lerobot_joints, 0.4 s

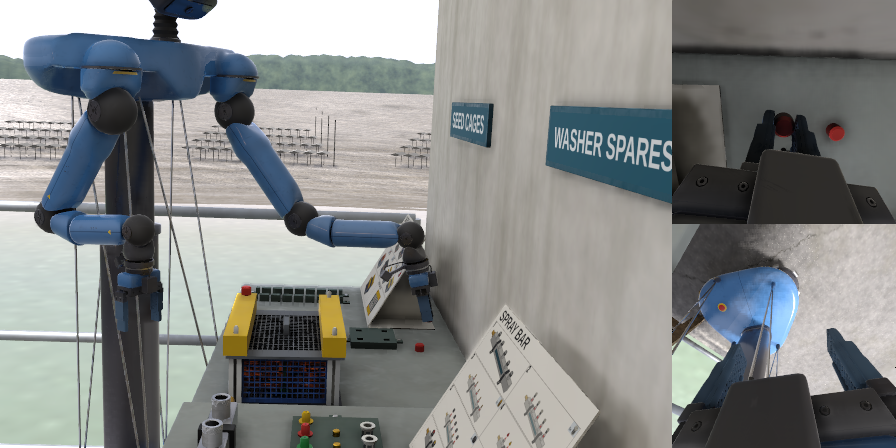R joints 0 -46 143 0 -97 0, 165 -216 912, 0 0 -100, 0 -100 0, 94. L joints 11 31 63 -4 -80 15, 661 345 891, 23 11 -97, 43 -90 0, 23. Torso joints 748. Base. Camera 1471 -1358 1459, -54 82 -17, 83 55 4
{"right_j1.pos": 0.0, "right_j2.pos": -45.9, "right_j3.pos": 143.0, "right_j4.pos": 0.0, "right_j5.pos": -97.0, "right_j6.pos": 0.0, "right_grip.pos": 100, "left_j1.pos": 11.2, "left_j2.pos": 31.4, "left_j3.pos": 62.8, "left_j4.pos": -3.8, "left_j5.pos": -79.8, "left_j6.pos": 14.6, "left_grip.pos": 24, "t1.pos": 747.8, "forward.pos": 0.0, "left.pos": 0.0, "turn_left.pos": 0.0}

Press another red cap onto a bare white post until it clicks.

{"right_j1.pos": 0.2, "right_j2.pos": -46.0, "right_j3.pos": 142.9, "right_j4.pos": 0.0, "right_j5.pos": -97.0, "right_j6.pos": -0.2, "right_grip.pos": 100, "left_j1.pos": 9.0, "left_j2.pos": 28.7, "left_j3.pos": 69.9, "left_j4.pos": -3.7, "left_j5.pos": -84.2, "left_j6.pos": 14.0, "left_grip.pos": 0, "t1.pos": 747.9, "forward.pos": -0.1, "left.pos": 0.1, "turn_left.pos": 0.0}
